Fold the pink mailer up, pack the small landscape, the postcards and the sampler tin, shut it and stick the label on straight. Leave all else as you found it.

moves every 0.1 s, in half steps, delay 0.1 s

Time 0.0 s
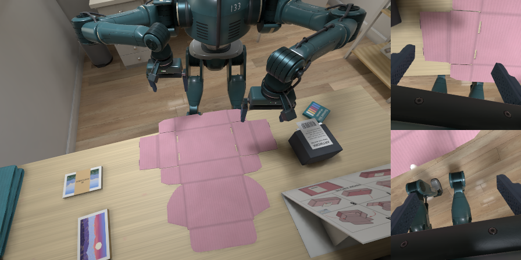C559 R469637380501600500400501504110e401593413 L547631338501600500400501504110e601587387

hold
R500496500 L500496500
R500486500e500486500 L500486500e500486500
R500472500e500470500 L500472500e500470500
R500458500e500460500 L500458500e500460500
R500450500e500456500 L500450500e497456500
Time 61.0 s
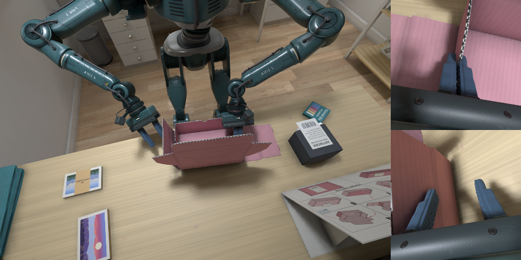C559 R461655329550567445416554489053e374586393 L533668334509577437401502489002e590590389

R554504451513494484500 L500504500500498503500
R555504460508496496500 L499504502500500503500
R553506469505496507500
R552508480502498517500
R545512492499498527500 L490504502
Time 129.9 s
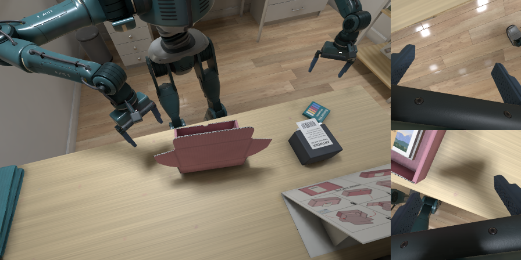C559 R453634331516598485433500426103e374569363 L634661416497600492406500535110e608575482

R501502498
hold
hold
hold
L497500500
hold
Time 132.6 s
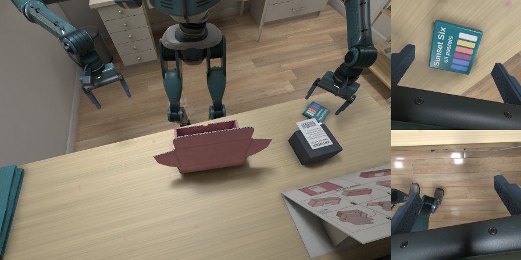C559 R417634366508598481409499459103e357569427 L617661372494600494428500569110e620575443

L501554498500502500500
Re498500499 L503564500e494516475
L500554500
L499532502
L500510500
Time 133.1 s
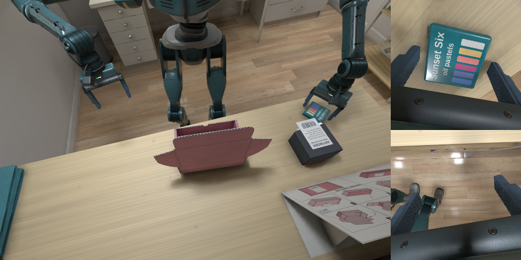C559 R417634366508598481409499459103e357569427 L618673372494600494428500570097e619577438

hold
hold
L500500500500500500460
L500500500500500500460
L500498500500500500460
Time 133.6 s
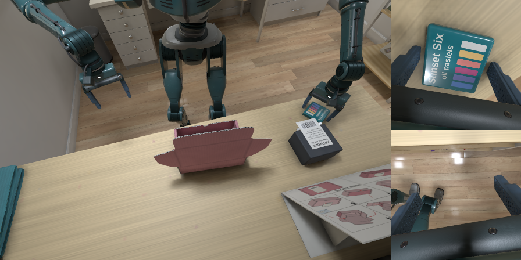C559 R417634366508598481409499459103e357569427 L618674372494600494428500570086e619578437

L500498500500500500460
L498500499500500500460
L498500499500500500490
L500500500500500500490
L500500500500500500490
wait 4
L500474500
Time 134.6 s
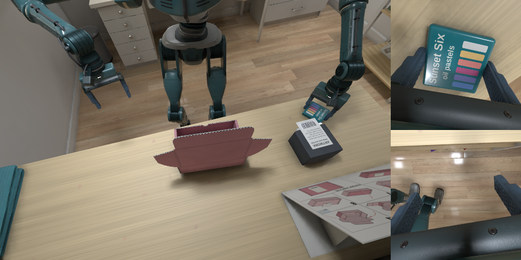C559 R417634366508598481409499459103e357569427 L618674372494600494428500570079e619578437

L501448498
L501430498
L498422499
L491412498
L477410494500504500500
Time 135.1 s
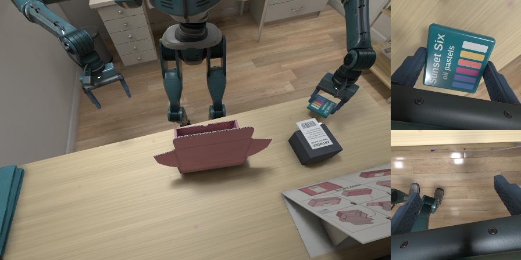C559 R417634366508598481409499459103e357569427 L617658372494600494428500570079e620575445

L440440482500512500500
L406474470502518501500
L384494463502522501500
Re502500501 L379498462499522502500e484486431
L378500463499522502500
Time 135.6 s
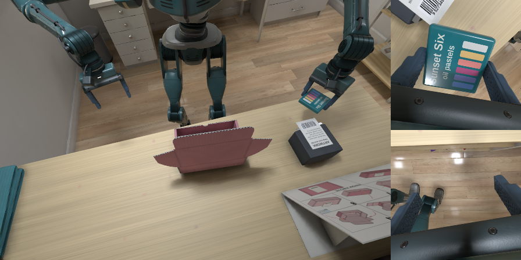C559 R417634366508598481409499459103e357569427 L599647366494600495437500578079e619574439

L379498462500522500500
L378500463502524501500
L378500463499524502500
L378500463499522502500
L381498463500522500500e438490411
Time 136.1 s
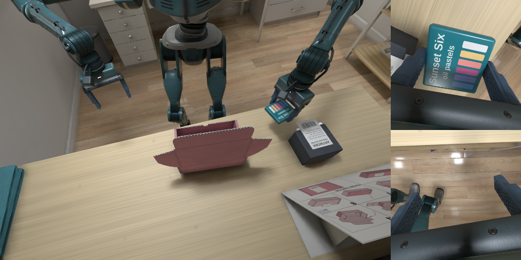C559 R417634366508598481409499459103e357569427 L567647356492600496455500589079e611571417

L379498462500522500500
L378498463499522502500
L380500465499522502500
L381500463499522502500e411506431
L383500460500520500500e402500437
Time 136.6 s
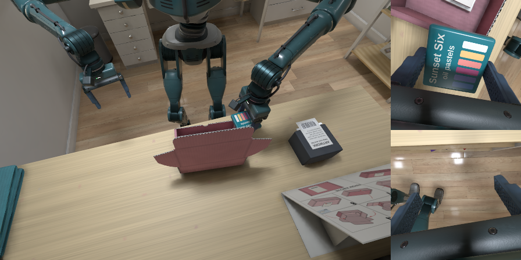C559 R417634366508598481409499459103e357569427 L534647345492600498475500597079e591571395

L389498459500518500500
L400498455
L414498454499504502500
L450500470
L483500489
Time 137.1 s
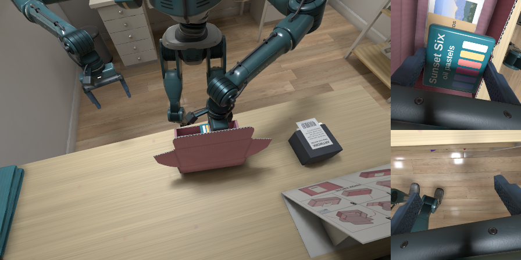C559 R417634366508598481409499459103e357569427 L506647334492600500487499599079e565573382

hold
hold
hold
hold
hold
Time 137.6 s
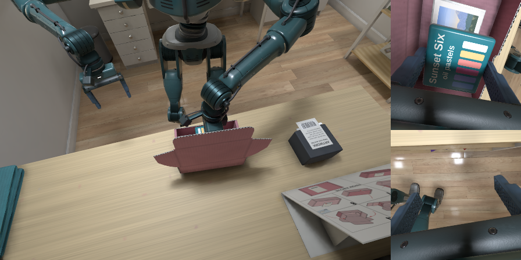C559 R417634366508598481409499459103e357569427 L504647332491600499487500599079e563574381

L503500500
hold
hold
hold
L505526497
L511554496
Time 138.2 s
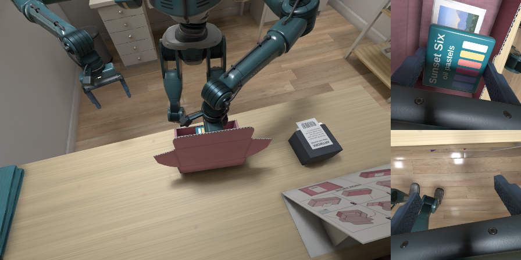C559 R417634366508598481409499459103e357569427 L504647332491600499487500599079e563574381

L508570496e493534499
L503566500e490530500
L500556500e486526499
L500542500e492524501
L500524500e494512501
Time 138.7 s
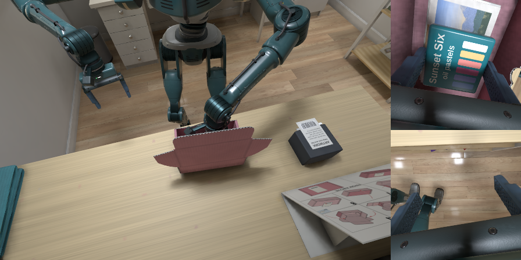C559 R417634366508598481409499459103e357569427 L506664332491600499487500599079e561583381

Le496504499
hold
hold
R538480474491476492460 L500502500500500500514
R574458449483452483460 L500494500
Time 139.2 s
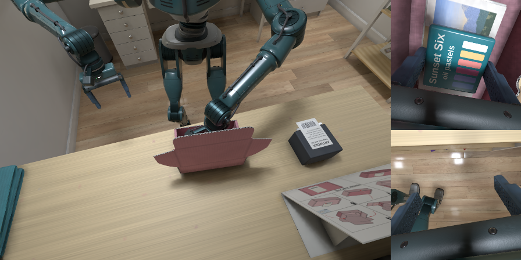C559 R417634366508598481409499459103e357568427 L506666332491600499487500599079e560584381

R590450439479444481460 L500460500
R589450441479444481460 L503420500
R590448442478442480460 L515406504498498506500
R589448443478442480466 L532416511496496512500
R591448445478442480500 L560428518492492522500
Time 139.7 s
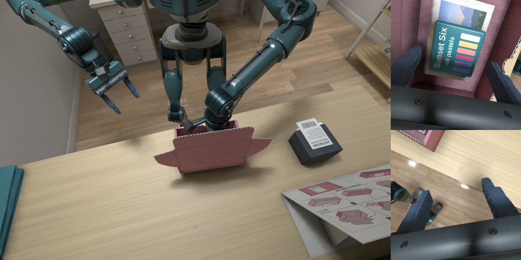C559 R442620350539589475444501417062e365567412 L508650332488599497486501599093e570575383

R591446445478442480500e521506468 L581436524489488530500e626472563
R589448446478444480500 L593442528488486534500e633486584
R589446443478444482500e564518433 L597442529488486537500e625498600
R589450446478442482500e574526434 L601444530487486538500e613504612
R580458454481446482500e575528442 L601448530487486538500
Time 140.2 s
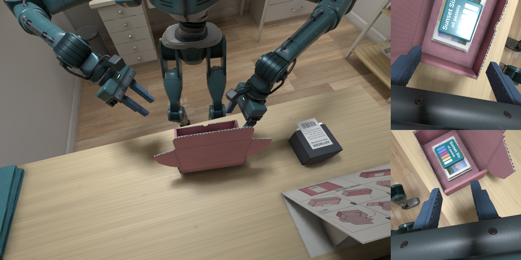C559 R466606335565575487494489401042e381570395 L530633340462591484474506596093e603572407

R549468470487468487500e553510463 L600442529486486537500
R515490491494490495500 L594448527488486534500e558510613
R498500499 L560466518492492522500e532502569
Le510496523
L500504500
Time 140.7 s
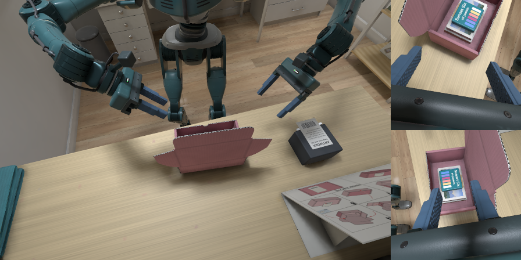C559 R475601331572569495512481403042e388571391 L551621346441575470462507592093e616574429

R498500499500500500500
hold
Re501500498 Le498510499
Re498500499 Le500520500
Le498522499
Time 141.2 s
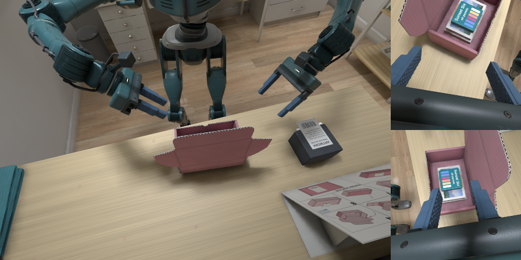C559 R475601330572569495512481403042e387571391 L551621346441575470462507592093e616576429

L500502500e499524502
Le499528502
Le499524502
Le497526500
Le496530499
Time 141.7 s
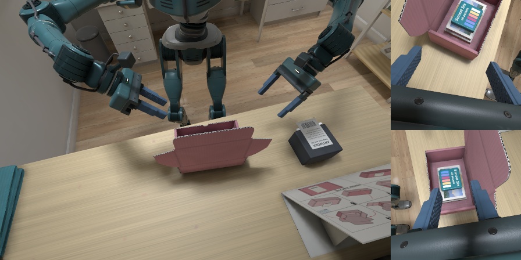C559 R475601330572569495512481403042e387571391 L551621346441575470462507592093e616581429

Le496526499
Le496526499
Le494532501
Le494530501
hold
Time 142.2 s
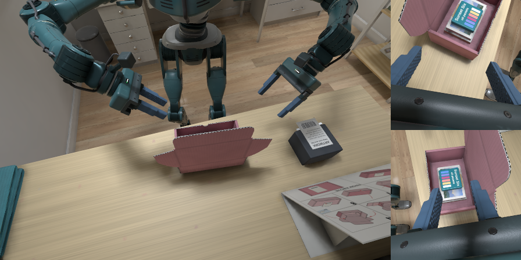C559 R475601330572569495512481403042e387571391 L551621346441575470462507592093e615589429

hold
hold
L500500500502500501500
Re503516497
Re508534496
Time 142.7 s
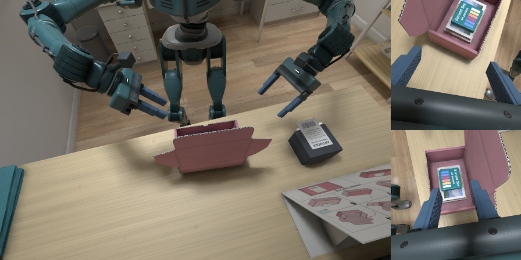C559 R475601330572569495512481403042e388572391 L551621346441575471462506592093e614591429

R500502500e509546495 Le500500500
Re512558494
Re515552494
R501500498e521548493
Re522548495
